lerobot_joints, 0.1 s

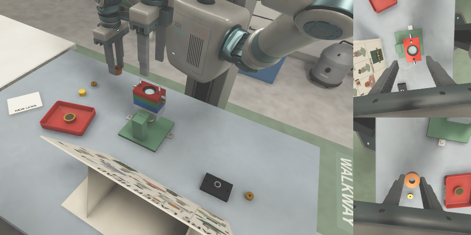R joints 136 31 -115 133 -58 67 -20, 391 -120 984, 0 0 -100, 96 29 0, 39. L joints 139 31 -102 114 -46 88 5, 421 106 1132, 0 0 -100, -95 -30 0, 72. Torso joints 579. Camera 792 496 1495, -54 -41 -73, -68 73 9
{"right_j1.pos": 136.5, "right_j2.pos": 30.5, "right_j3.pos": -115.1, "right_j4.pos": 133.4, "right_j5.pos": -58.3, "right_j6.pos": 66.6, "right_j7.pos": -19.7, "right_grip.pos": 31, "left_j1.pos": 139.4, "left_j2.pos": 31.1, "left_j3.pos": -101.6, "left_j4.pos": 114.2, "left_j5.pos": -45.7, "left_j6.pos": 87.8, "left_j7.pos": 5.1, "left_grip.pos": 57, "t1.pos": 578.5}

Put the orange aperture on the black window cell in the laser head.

{"right_j1.pos": 138.8, "right_j2.pos": 24.4, "right_j3.pos": -109.9, "right_j4.pos": 125.2, "right_j5.pos": -50.5, "right_j6.pos": 70.1, "right_j7.pos": -21.4, "right_grip.pos": 23, "left_j1.pos": 138.0, "left_j2.pos": 38.6, "left_j3.pos": -103.8, "left_j4.pos": 119.3, "left_j5.pos": -49.5, "left_j6.pos": 88.2, "left_j7.pos": 2.7, "left_grip.pos": 57, "t1.pos": 578.0}
